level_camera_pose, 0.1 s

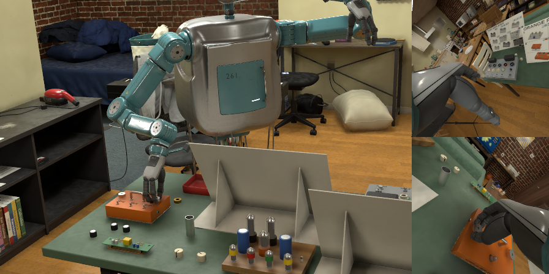R -206 746 1686, 0 100 0, -46 0 -89, 19, tips 15 30 125, 24 64 126, 7 65 126. L 516 314 1961, 0 100 0, -41 0 91, 96, tips 15 12 123, 21 -106 124, 4 -106 125. Base. Camera 807, -2 31 95, 100 6 0
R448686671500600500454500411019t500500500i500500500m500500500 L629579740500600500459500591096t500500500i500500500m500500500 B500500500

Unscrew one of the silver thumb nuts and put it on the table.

R448687671500600501487501401003t500510497i499496499m500493498
